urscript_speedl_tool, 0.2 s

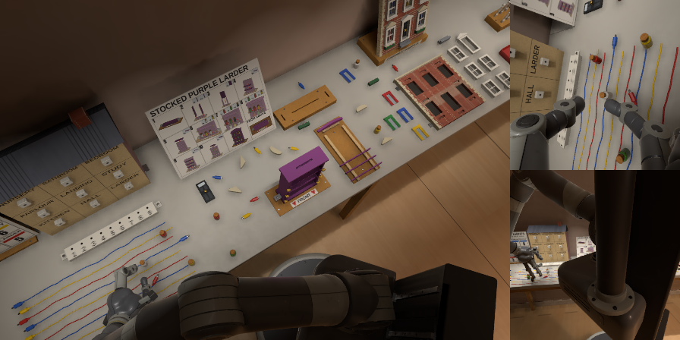R -343 1151 136, -4 70 71, 50 63 -60, 27, tips 0 -27 176, 30 124 157, 0 24 178, -30 125 157. Base. Camera 1300, 0 92 39, 100 0 0

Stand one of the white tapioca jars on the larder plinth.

speedl(in_tool([-0.038, 0.039, 0.032, 0.25, 0.16, -1.18]), a=5)
rq_move(209)
set_thumb([0.000, 0.000, 0.000])
set_index([0.000, 0.000, 0.000])
set_middle([0.000, 0.000, 0.000])
set_ring([0.000, 0.000, 0.000])
set_base([0.000, 0.000, 0.00])
